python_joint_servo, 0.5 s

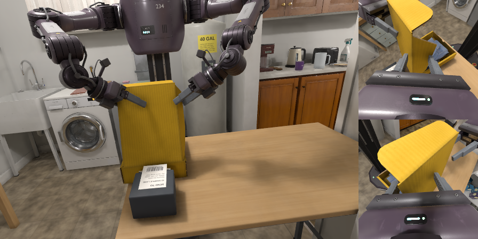R joints 82 37 -103 72 -63 52 -12, 483 -100 249, -39 70 -60, 71 65 29, 83. L joints 89 38 -117 80 -31 52 15, 500 63 252, -28 -77 -58, -78 53 -33, 54. Torso joints 884. Base. Camera 1169 -1 436, -93 7 -35, 10 99 -8
right.servo_j([1.432, 0.649, -1.800, 1.251, -1.099, 0.904, -0.203])
right.gripper.move(0.083)
left.servo_j([1.548, 0.668, -2.041, 1.396, -0.547, 0.904, 0.264])
left.gripper.move(0.054)
torso.move(0.884)
base.move(0.000, 0.000, 0.000)

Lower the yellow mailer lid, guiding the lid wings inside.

right.servo_j([1.433, 0.648, -1.801, 1.250, -1.099, 0.904, -0.204])
left.servo_j([1.530, 0.660, -2.019, 1.409, -0.538, 0.876, 0.283])
